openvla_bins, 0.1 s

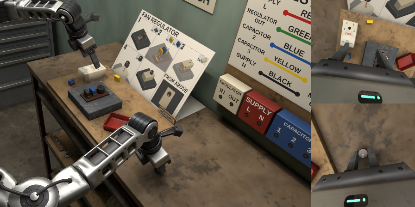R 10 189 871, 20 63 75, 55 57 -62, 27. L -244 -167 1081, 16 61 77, 62 54 -56, 80. Camera 707, 13 -78 -61

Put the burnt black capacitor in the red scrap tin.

128 128 128 128 128 128 40 131 138 113 127 128 128 92
